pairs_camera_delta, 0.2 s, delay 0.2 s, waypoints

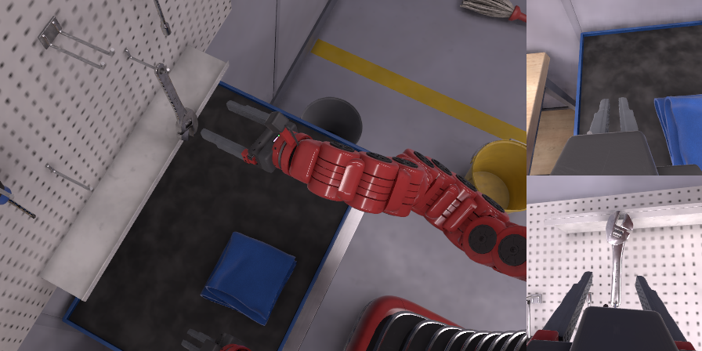R -72 -94 990, -77 -37 52, -60 72 -36, 60. L -143 325 1139, -60 -5 80, 46 -84 29, 12. Camera 1313, 0 -32 -95

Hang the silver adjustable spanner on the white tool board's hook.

R: position x=+9 y=+3 z=-2 rotation rx=-0.9 ry=+1.4 rz=-0.2 | L: position x=-1 y=+0 z=+1 rotation rx=+0.5 ry=+0.4 rz=-0.1
